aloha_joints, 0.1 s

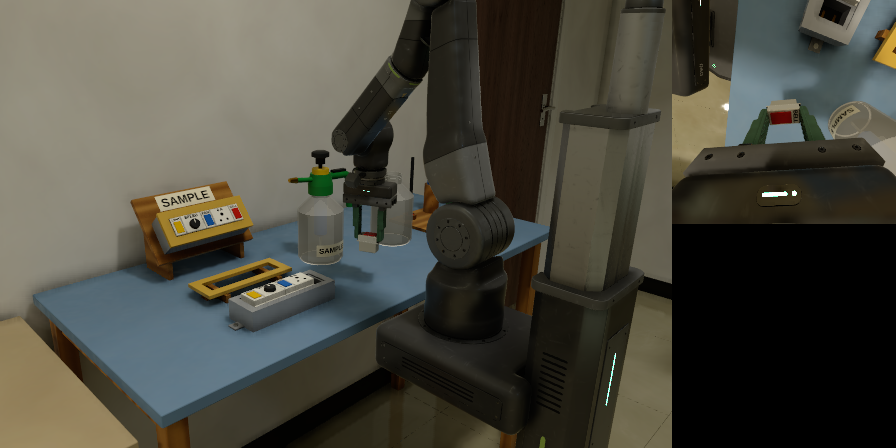R joints -2 18 119 -1 43 69, 358 -58 118, 0 -1 -100, 92 39 0, 43. Torso joints 435. Base. Camera -470 839 548, 68 -66 -32, -69 -72 1
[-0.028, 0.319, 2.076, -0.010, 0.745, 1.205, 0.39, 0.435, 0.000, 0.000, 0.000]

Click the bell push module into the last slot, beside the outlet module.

[-0.178, 0.271, 2.043, 0.003, 0.831, 1.467, 0.30, 0.435, 0.000, 0.000, 0.000]
